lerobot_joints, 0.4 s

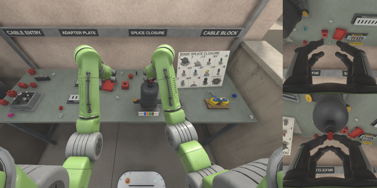R joints -15 6 60 67 47 -131 -42, 619 -54 1110, 47 12 -87, -25 97 0, 11, tips 18 -12 147, 18 15 146, -18 5 146, -18 -7 146. L joints -1 -12 82 64 47 -132 -41, 587 190 1132, 50 0 -87, 0 100 0, 32, tips 18 24 147, 18 -24 147, -18 -24 147, -18 24 147. Torso joints 764. Base. Head 0 52. Camera 109 1 1604, 61 0 -79, 0 -100 0
{"right_j1.pos": -15.1, "right_j2.pos": 6.0, "right_j3.pos": 60.1, "right_j4.pos": 67.1, "right_j5.pos": 47.3, "right_j6.pos": -131.0, "right_j7.pos": -42.2, "right_grip.pos": 9, "right_thumb_x.pos": 18.4, "right_thumb_y.pos": -12.0, "right_thumb_z.pos": 146.6, "right_index_x.pos": 18.4, "right_index_y.pos": 15.0, "right_index_z.pos": 146.4, "right_middle_x.pos": -18.4, "right_middle_y.pos": 4.8, "right_middle_z.pos": 145.9, "right_ring_x.pos": -18.4, "right_ring_y.pos": -7.0, "right_ring_z.pos": 145.7, "left_j1.pos": -1.3, "left_j2.pos": -11.8, "left_j3.pos": 82.1, "left_j4.pos": 64.1, "left_j5.pos": 47.4, "left_j6.pos": -131.9, "left_j7.pos": -40.6, "left_grip.pos": 25, "left_thumb_x.pos": 18.0, "left_thumb_y.pos": 23.9, "left_thumb_z.pos": 146.7, "left_index_x.pos": 18.4, "left_index_y.pos": -23.8, "left_index_z.pos": 146.7, "left_middle_x.pos": -18.4, "left_middle_y.pos": -24.0, "left_middle_z.pos": 146.6, "left_ring_x.pos": -18.4, "left_ring_y.pos": 23.6, "left_ring_z.pos": 146.7, "t1.pos": 764.2, "forward.pos": 0.0, "left.pos": 0.0, "turn_left.pos": 0.0, "pan.pos": 0.0, "tilt.pos": 52.1}

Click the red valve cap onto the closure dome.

{"right_j1.pos": -15.2, "right_j2.pos": 5.3, "right_j3.pos": 59.0, "right_j4.pos": 68.0, "right_j5.pos": 46.2, "right_j6.pos": -129.3, "right_j7.pos": -43.2, "right_grip.pos": 0, "right_thumb_x.pos": 18.4, "right_thumb_y.pos": -5.5, "right_thumb_z.pos": 144.2, "right_index_x.pos": 18.4, "right_index_y.pos": 6.5, "right_index_z.pos": 143.2, "right_middle_x.pos": -18.4, "right_middle_y.pos": -3.1, "right_middle_z.pos": 142.6, "right_ring_x.pos": -18.4, "right_ring_y.pos": 0.3, "right_ring_z.pos": 142.5, "left_j1.pos": -1.3, "left_j2.pos": -11.7, "left_j3.pos": 82.1, "left_j4.pos": 64.1, "left_j5.pos": 47.4, "left_j6.pos": -131.9, "left_j7.pos": -40.6, "left_grip.pos": 25, "left_thumb_x.pos": 17.9, "left_thumb_y.pos": 23.9, "left_thumb_z.pos": 146.7, "left_index_x.pos": 18.4, "left_index_y.pos": -23.9, "left_index_z.pos": 146.6, "left_middle_x.pos": -18.4, "left_middle_y.pos": -23.2, "left_middle_z.pos": 146.5, "left_ring_x.pos": -18.4, "left_ring_y.pos": 22.8, "left_ring_z.pos": 146.6, "t1.pos": 764.2, "forward.pos": -0.1, "left.pos": 0.1, "turn_left.pos": 0.0, "pan.pos": 0.0, "tilt.pos": 52.1}
